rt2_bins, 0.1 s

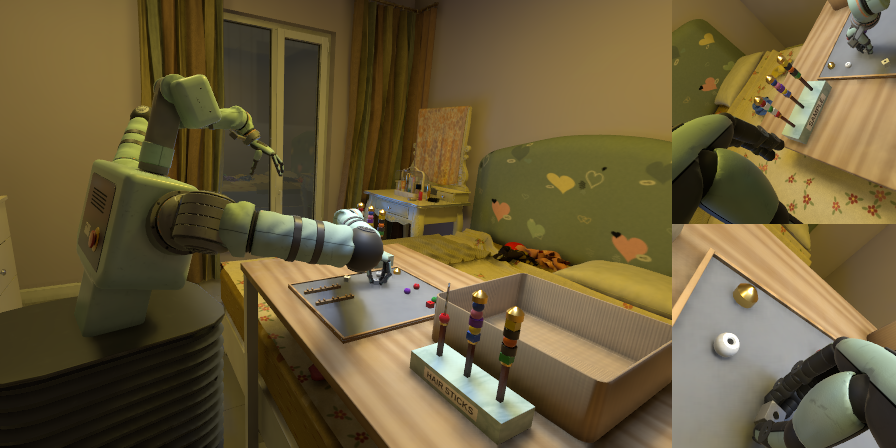R 640 -207 802, 0 -1 -100, 77 -63 0, 13, tips 13 24 105, 18 49 106, 3 50 106. L 530 241 1077, 0 0 -100, -77 64 0, 81, tips 13 10 103, 18 -89 104, 3 -90 105. Base. Camera -140 -858 1209, 66 71 -23, 74 -67 5

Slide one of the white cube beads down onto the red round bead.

0 128 128 134 128 128 128 255 128 131 127 128 126 127 128 127 128 128 128 128 128 128 128 0 128 128 128 128 128 128 128 128 128 128 128 128
